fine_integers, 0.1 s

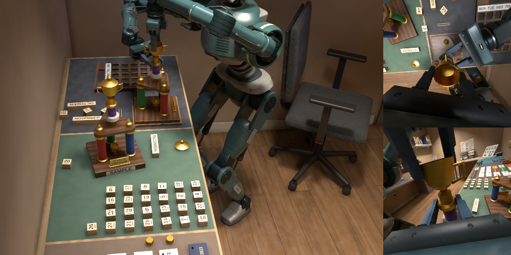R 376 -62 250, 3 99 -14, 100 -3 -1, 40. L 377 -62 331, 0 0 -100, -76 -65 0, 57. Base. Camera 1368 1315 1202, -53 -60 -60, -77 63 4
37627,-6214,24954,-13415,-12946,-11531,4037,37717,-6210,33091,-28510,13153,40,5725,0,0,0

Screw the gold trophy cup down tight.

37601,-6200,25053,-13416,-12945,-11534,5037,37719,-6212,33067,-28508,13154,38,5496,5,16,-1
